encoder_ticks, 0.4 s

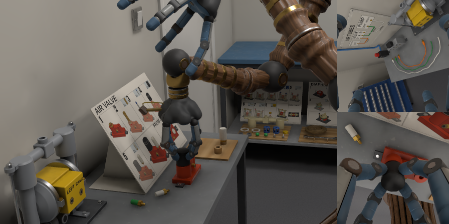R joints -38 35 -1 78 1 -114 173, 621 192 96, 0 0 -100, -69 -72 0, 36, tips 0 -28 178, 28 0 177, 0 28 178, -27 0 178. L joints 72 62 -57 138 38 -108 109, 647 462 506, 74 28 -61, 2 -92 -40, 195, tips 0 110 179, 110 0 179, 0 -110 179, -110 0 179. Torso joints 376. Camera 549 1585 705, 7 -94 -32, -100 -5 -7
1613,2451,2041,2939,2055,757,4014,36,0,-28,178,28,0,177,0,28,178,-27,0,178,2865,2752,1402,3614,2482,821,3289,195,0,110,179,110,0,179,0,-110,179,-110,0,179,376

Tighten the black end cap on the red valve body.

1597,2453,2063,2939,2039,755,3981,23,0,-29,178,28,0,178,0,28,178,-27,0,178,2865,2752,1402,3614,2483,821,3289,195,0,110,179,110,0,179,0,-110,179,-110,0,179,376
